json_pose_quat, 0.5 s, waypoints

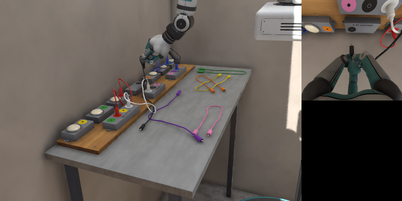R 643 -39 148, 73 1 -68, 54 60 59, 20, tips 0 22 112, -5 5 130, 6 8 144, 15 -17 85, -9 -2 144. Base. Camera 78 1074 473, 41 -83 -38, -91 -42 -5
{"arm": {"position": [0.643, -0.039, 0.148], "rotation": [0.356, 0.408, 0.821, 0.181], "gripper": 0.020, "thumb": [0.000, 0.022, 0.112], "index": [-0.005, 0.005, 0.130], "middle": [0.006, 0.008, 0.144], "ring": [0.015, -0.017, 0.085], "little": [-0.009, -0.002, 0.144]}, "base": [0.000, 0.000, 0.000]}

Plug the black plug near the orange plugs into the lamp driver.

{"arm": {"position": [0.673, -0.038, 0.096], "rotation": [0.375, 0.416, 0.806, 0.190], "gripper": 0.017, "thumb": [0.000, 0.025, 0.108], "index": [-0.015, 0.006, 0.118], "middle": [-0.003, 0.001, 0.137], "ring": [0.012, -0.017, 0.093], "little": [0.001, 0.004, 0.137]}}
